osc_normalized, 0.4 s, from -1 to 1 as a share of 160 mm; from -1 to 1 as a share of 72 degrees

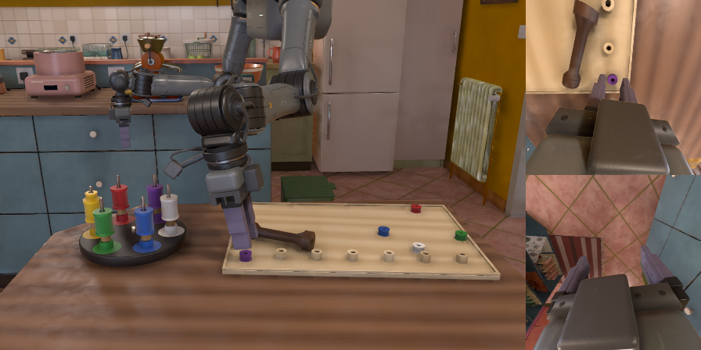R 497 -261 838, 0 0 -100, 0 -100 0, 94. L 318 755 909, -17 10 -98, 49 87 0, 29. Base. Camera 484 1438 1247, -26 -91 -31, -96 28 -1

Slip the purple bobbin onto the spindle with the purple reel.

[0.000, 0.000, 0.000, 0.000, 0.000, 0.000, -1.00, 0.000, 0.001, -0.127, 0.000, 0.000, 0.000, 0.69, 0.000, 0.000, 0.000]
